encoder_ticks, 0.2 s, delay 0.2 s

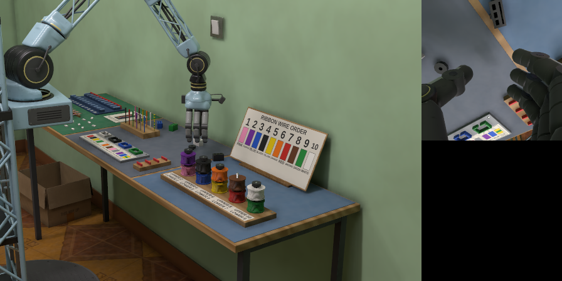R joints -13 43 -27 111 33 34 88, 669 -87 103, 0 0 -100, -55 -84 0, 55, tips 0 -40 176, 30 37 178, 0 38 178, -30 37 178. Torso joints 524. Base. Camera -384 -2140 821, 45 84 -31, 88 -47 1
1901,2535,1743,3310,2421,2435,3045,55,0,-40,176,30,37,178,0,38,178,-30,37,178,524,0,0,2048

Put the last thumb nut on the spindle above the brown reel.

1868,2563,1837,3269,2336,2405,2864,54,0,-40,176,30,37,178,0,38,178,-30,37,178,524,0,0,2048
